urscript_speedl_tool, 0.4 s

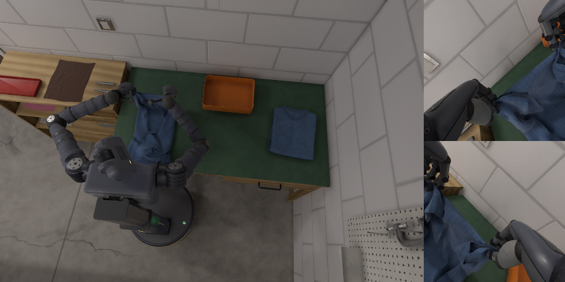R -259 1371 831, -3 98 20, -14 -20 97, 2, tips 15 34 124, 22 51 126, 3 51 128, -13 47 121, -27 49 110. L -479 1372 845, 6 98 19, -27 20 -94, 0, tips 20 -46 121, 21 -61 127, 5 -54 124, -12 -49 121, -28 -51 110. Base. Camera 2361, 0 93 36, 100 0 0

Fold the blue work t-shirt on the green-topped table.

speedl(in_tool([0.000, -0.001, -0.001, 0.00, 0.00, 0.00]), a=5) # right
rq_move(255) # right
set_thumb([0.000, 0.000, 0.000]) # right
set_index([0.000, 0.000, 0.000]) # right
set_middle([0.000, 0.000, 0.000]) # right
set_ring([0.000, 0.000, 0.000]) # right
set_little([0.000, 0.000, 0.000]) # right
speedl(in_tool([0.000, 0.001, -0.001, 0.00, 0.00, 0.00]), a=5) # left
rq_move(255) # left
set_thumb([0.000, 0.000, 0.000]) # left
set_index([0.000, 0.000, 0.000]) # left
set_middle([0.000, 0.000, 0.000]) # left
set_ring([0.000, 0.000, 0.000]) # left
set_little([0.000, 0.000, 0.000]) # left
set_base([-0.244, 0.000, -0.001])
